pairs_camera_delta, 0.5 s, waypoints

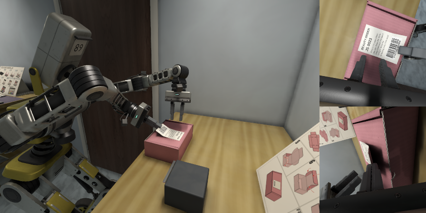R -6 91 727, 85 52 -7, -43 76 49, 0. L 77 52 729, -7 100 6, -95 -9 31, 30. Base. Camera 436, -1 -94 -34

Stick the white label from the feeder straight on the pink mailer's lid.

R: position x=-1 y=+7 z=+2 rotation rx=+0.0 ry=-0.1 rz=+0.1 grip=-1 | L: position x=-13 y=+55 z=-25 rotation rx=-0.8 ry=+5.6 rz=+1.6
